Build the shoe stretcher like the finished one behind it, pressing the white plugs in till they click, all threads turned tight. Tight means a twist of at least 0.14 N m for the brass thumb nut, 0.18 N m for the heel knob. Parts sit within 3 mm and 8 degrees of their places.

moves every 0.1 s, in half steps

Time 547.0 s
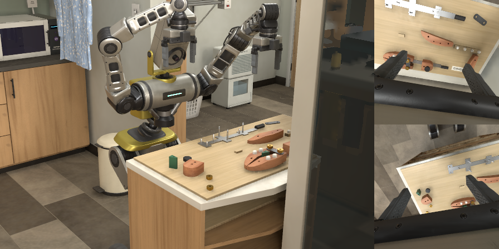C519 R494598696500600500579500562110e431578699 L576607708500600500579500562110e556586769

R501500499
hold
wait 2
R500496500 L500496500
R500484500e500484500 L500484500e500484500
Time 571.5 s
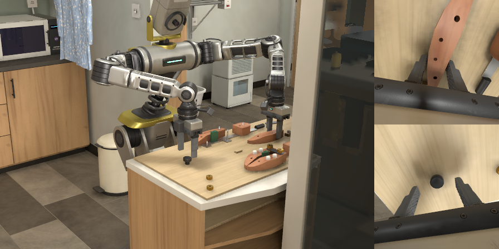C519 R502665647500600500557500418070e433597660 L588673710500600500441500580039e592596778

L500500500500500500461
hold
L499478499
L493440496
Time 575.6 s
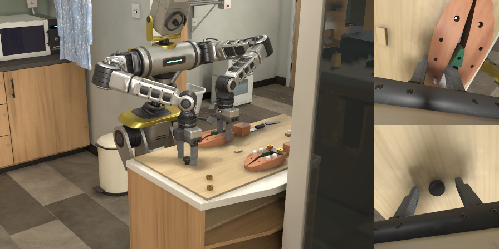C519 R502673647500600500557500418070e433600660 L538672698500600500437500577032e577592753

R500500500500500500460
R500500500500500500460
R500500500500500500468
L500494500
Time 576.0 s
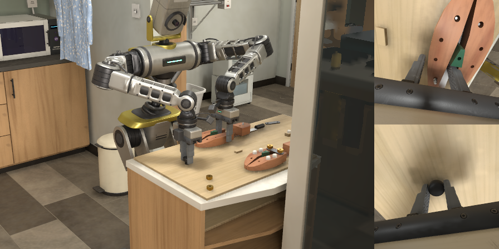C519 R502673647500600500557500417028e433600660 L538672698500600500437500577044e576592753

L500466500e497474506
R500494500 L506436503
R500460500e500474503 L535430515
R506426506e499464504 L568446531
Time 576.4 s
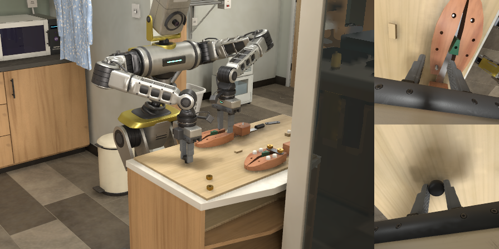C519 R502670646500600500556500417028e433598660 L541661699500600500437500577044e578586757

R524416535e511462506 L594468542
R544432566499498501500e533464507 L605484547
R561460589499496501500e554470508 L609492549
R570486603501496501500 L608492547
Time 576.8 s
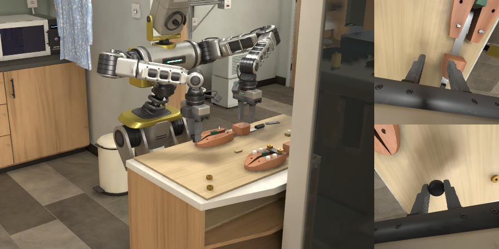C519 R511655659500600499558499418028e439591661 L562656709500600500437500577044e588585774

R572500607503496500500 L606492549
R572502607501496499500 L606494549
R573500608500496500500 L608494547
R574500607500496500500 L606494546
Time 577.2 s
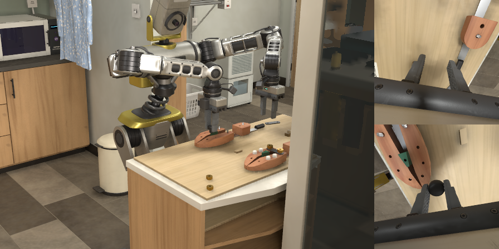C519 R526655682499600500560500420028e457589665 L585655719499600500437500578044e593588790

R573500606501496499500e592492540 L599494545e507506549
R570500606501496499500 L591494542e505502541
R569500601 L572494532
R564504594500496500500 L553496524
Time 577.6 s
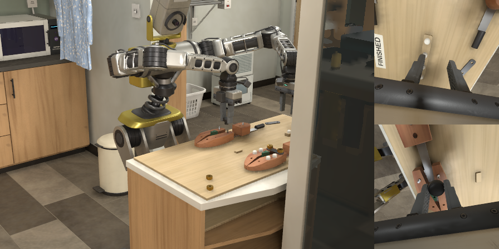C519 R542655705499600500562500422028e477588676 L604653728499600500437499578044e595590799

R549512573 L528498511
R533518549 L510498504
R517514523
hold
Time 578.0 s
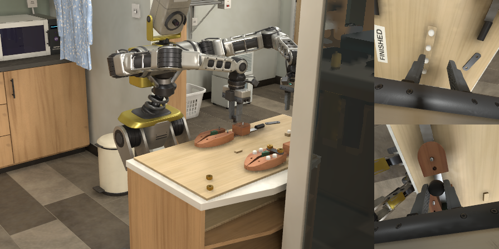C519 R550658717499600500563500422028e487590683 L608653730500600500437500578044e595590800

hold
hold
hold
R516500513
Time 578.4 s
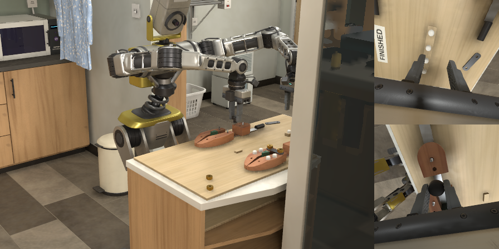C519 R550658716500600500563500423028e487590683 L608653730500600500437500577044e595590800

R530502524
R536502529
R536502527
R526506520
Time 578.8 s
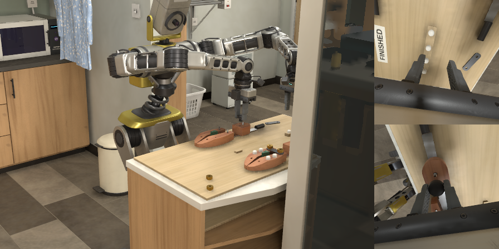C519 R556659722499600500563500422028e493592690 L608653730500600500437500577044e595590800

R514510511
R506512503
R501510501
R500510500
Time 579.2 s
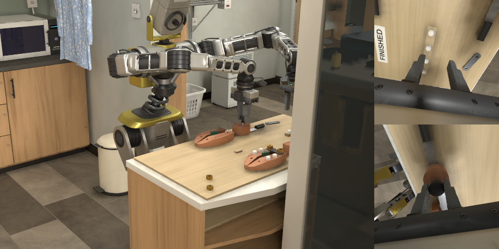C519 R558661723500600500563500422028e495594692 L608653729500600500437500577044e595590800

R500510500
R500512500
hold
hold
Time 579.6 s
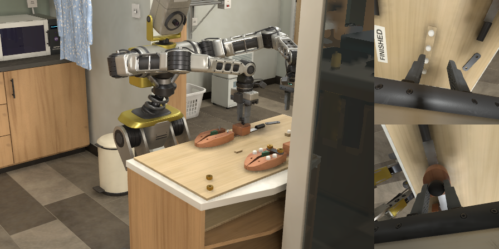C519 R558662723500600500563500422028e495594692 L608653729500600500437500577044e595590800

R500500500500498500512 L500500500500500500497
L500500500500500500497
R500500500500500500500
R500500500
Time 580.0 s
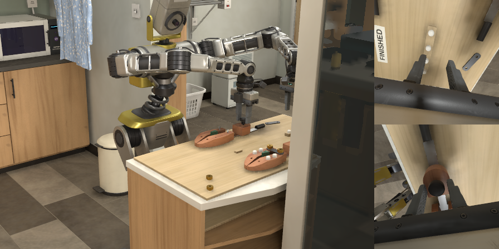C519 R558662723500600500564500423040e495594692 L608653730500600500437500577041e595590800

R499480499
R494446494
R472434475 L490504516500506500500
R439454445500498500500 L476512544500514500500
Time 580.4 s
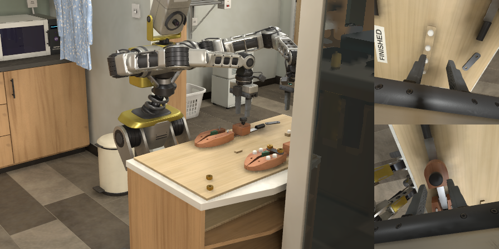C519 R557655723500600500564500423040e492590689 L608653730500600500437500578041e595590801

R415478424500496500500 L464522571500522500500
R406492419500496500500 L454528589500530500500
R405500417500496500500e399488431 L451536592500530500500
R405502417501496501500 L457548581500526500500
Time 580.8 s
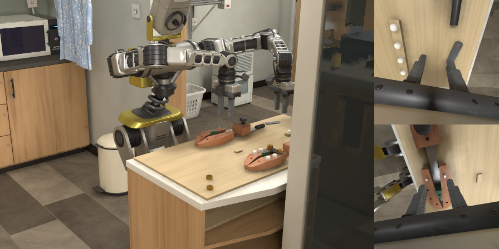C519 R539650707501600500565499424040e472586673 L600658746500600500452500588041e594596820

R403500416 L468554558500520500500
R403502416500496503500 L482554533501512501500
R405502417499496501500 L493542513
R406500416500496500500 L500520503
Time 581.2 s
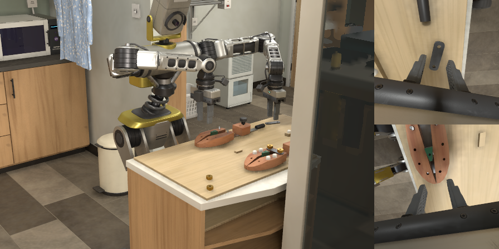C519 R516651686500600500568500427040e448587663 L594670757500600500464500593041e592601827

R405500417e387506490
R405500417499496501500e390510498
R406500419e397518505
R406500416500496503500e402524511
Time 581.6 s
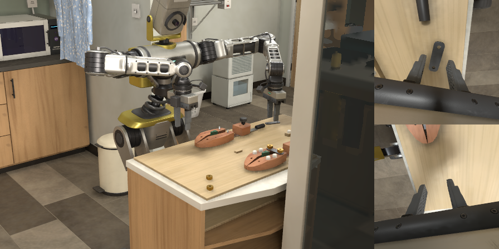C519 R498650671501600500570499428040e423590662 L594671757500600500464500593041e593601827

R406500416e407522518
R405500417500496500500e414522522 Le497492500
R405500417e424520526
R405500417499496501500
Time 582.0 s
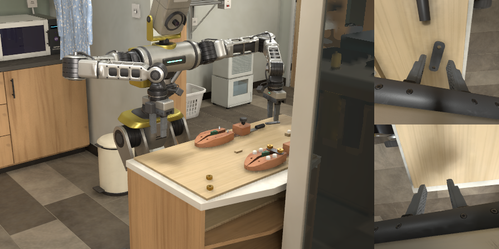C519 R477650653501600500571500430040e404595667 L594670757500600500463500593041e592600827

R407500417499496501500
R407500417
R406500416499496501500
R405500417
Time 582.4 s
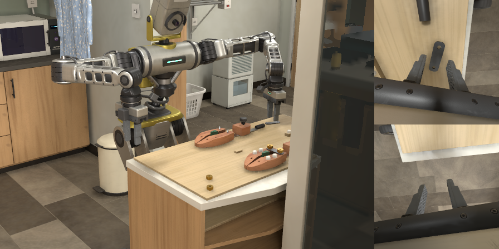C519 R454651632500600500573500432040e394600672 L594670757500600500463500593041e593600827

R410502420500496500500
R415504424500496500500
R429512438
R450524457499498501500
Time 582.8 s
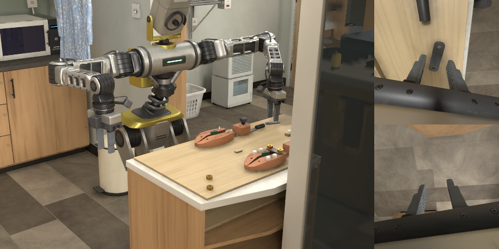C519 R436652617501600501575500434040e392601673 L594670757500600500463500593041e593600827

R474526475
R491514489
hold
hold
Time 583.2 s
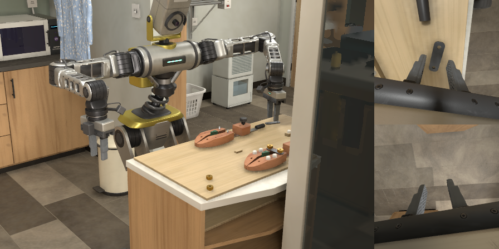C519 R433655613500600500575500434040e392602673 L594670757500600500463500593041e593600827

hold
hold
L500520500
L500536500
L501526499500502500500
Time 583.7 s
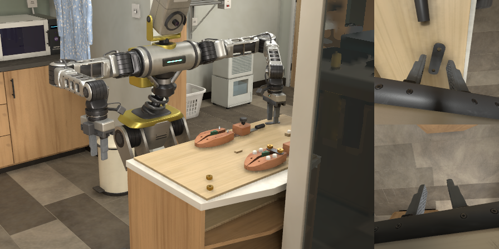C519 R433655613500600500575500434040e392602673 L594674757500600500464500593041e593601826

L500508500
L500502500
hold
L500502500500500500460
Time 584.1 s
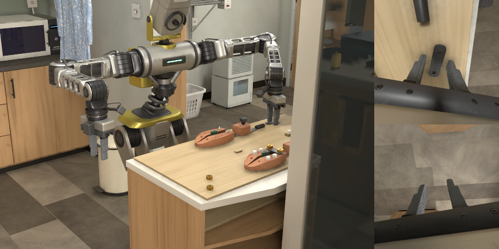C519 R433655613500600500575500434040e392602673 L594675756500600500464500593041e593601826

hold
hold
hold
L500494500
L500464500
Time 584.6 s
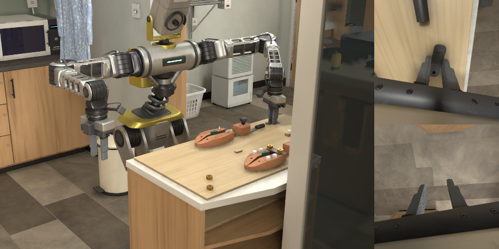C519 R433655613500600500575500434040e392602673 L594675757500600500464500593021e593601826

L497426497
L482404485500510500500
L463406466500524500500
L437440444500540500500e509454439
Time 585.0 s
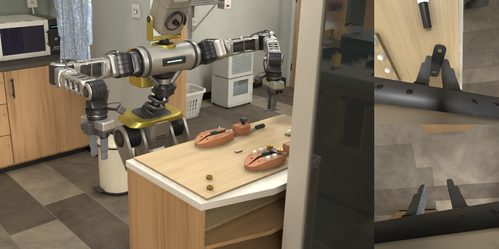C519 R433655613500600500575500434040e392602673 L591659754500600500469500595021e593597825

R500500500e499492501 L416478426500554500500e512454411
L407496417500560500500
L406500416500560500500
L405500414499558501500
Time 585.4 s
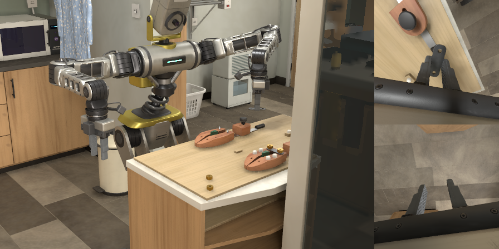C519 R433655613500600500575500434040e392601673 L571654736501600500514500599021e595588803

L405502414499560501500e482480379
L406502416499560501500e472484380
L407502417500560500500e464490383
L412506421499556501500e457502390
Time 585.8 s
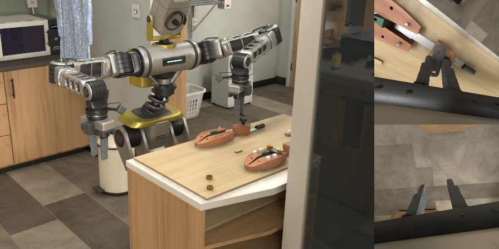C519 R433655613500600500575500434040e392601673 L551654718501600501556499583021e589585777

L419514428499550501500e457508407
L443526450499536501500
L469536472500520500500
L489526489500508500500
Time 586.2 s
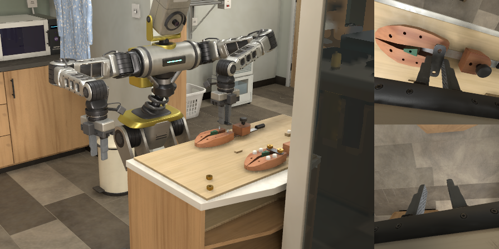C519 R433655613500600500575500434040e392601673 L538660707500600501577500564021e582588761

L499510496
hold
hold
L501506501
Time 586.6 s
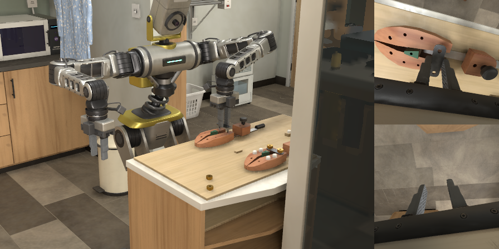C519 R433655613500600500575500434040e392601673 L538661706500600500577500564021e581589761

L500510503
L500512503
L500512500
L500512500
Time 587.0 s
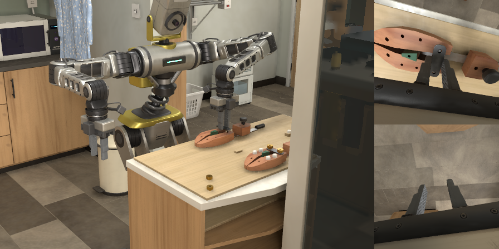C519 R433655613500600500575500434040e392601673 L538663707500600500577500564021e582590760

L500514500
L500514500
L500514500
hold
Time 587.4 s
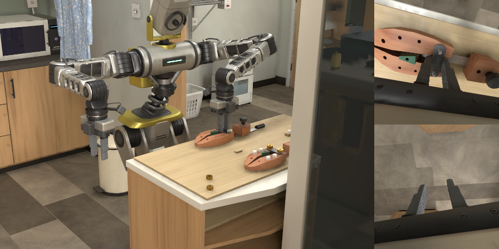C519 R433655613500600500575500434040e392601673 L538666707500600501577500564021e582592760

L500502500
hold
hold
L500500500499500501513
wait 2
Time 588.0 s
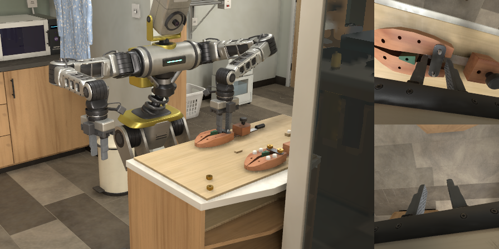C519 R433655613500600500575500434040e392601673 L538667707499600500577500564034e582592760

hold
L510484490
L527454476
L538436467
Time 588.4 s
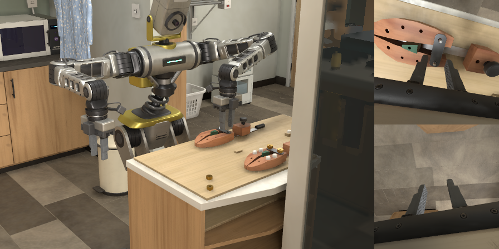C519 R433655613500600500575500434040e392601673 L540662704499600500577501564034e582590761

L535440470
L527458479
hold
L503496497
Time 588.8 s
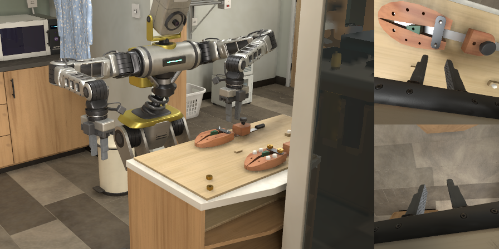C519 R433655613500600500575500434040e392601673 L546653700499600500577501564034e582588762

hold
hold
B500500503
B500500513
B500500528
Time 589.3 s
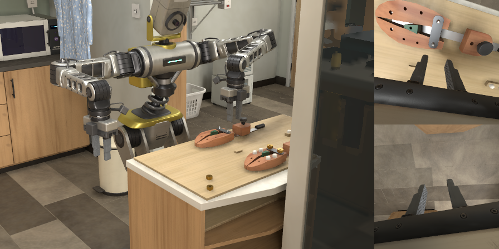C519 R435655613500600500576500435040e394601672 L547653701499600500576500565034e582587763

R503500500 L501500501 B500500542
B500500554
R503500500 L501500501 B500500563
R503500500 B500500569
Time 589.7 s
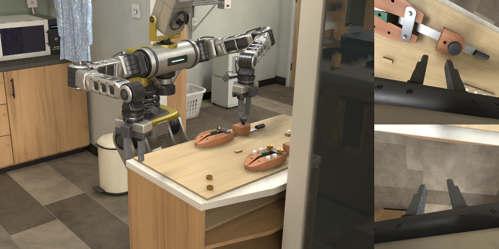C519 R466655609500600500587500450040e411601661 L560653716499600500563501577034e583587780

B500500573
B500500573
B500500570
B500500563
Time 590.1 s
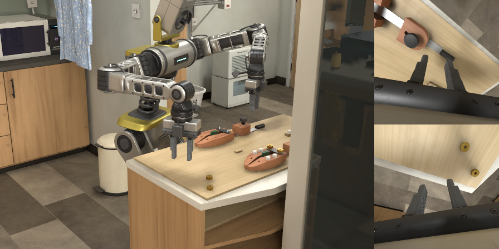C519 R498655611500600500595500467040e438601651 L570653734499600500547501588034e580587805

L500500500501500499500 B500500554
B500500543
B500500530
R497500500 L499500499 B500500516
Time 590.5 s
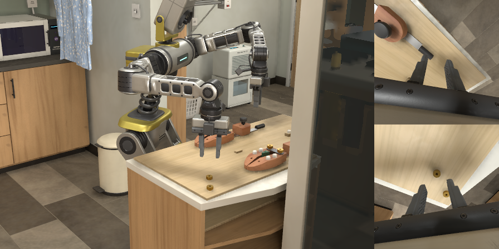C519 R521655617500600500598500481040e456601648 L575653748500600500534500594034e575587819

R496500499
hold
hold
hold
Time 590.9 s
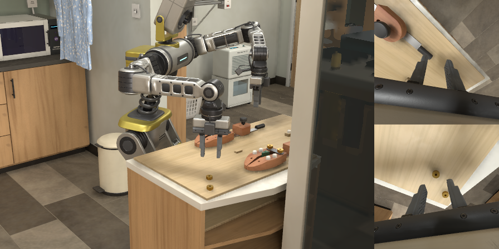C519 R521655617500600500598500481040e456601648 L575653748500600500534500594034e575587819

R500506500
R499532499
R497560497
R496572499
